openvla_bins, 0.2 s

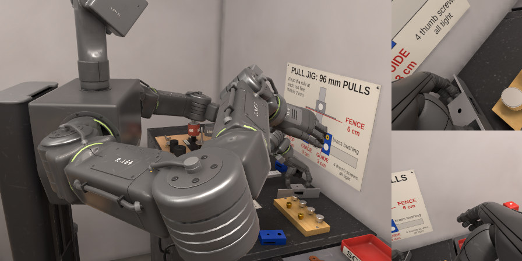R 217 1 733, 19 40 90, 97 7 -24, 81, tips 13 -10 103, 18 89 104, 3 90 105, -11 90 102, -24 88 86. L 331 186 1112, -2 94 33, -100 0 -8, 38, tips 13 -15 104, 20 -65 105, 6 -66 105, -8 -34 49, -18 -33 44. Base. Camera 561, 2 -95 -33

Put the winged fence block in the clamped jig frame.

128 128 128 128 128 128 255 128 128 128 128 128 128 128 128 128 128 128 128 128 128 128 131 124 126 128 134 130 74 128 128 128 128 128 128 128 128 128 128 127 127 128 127 128 128 128 128
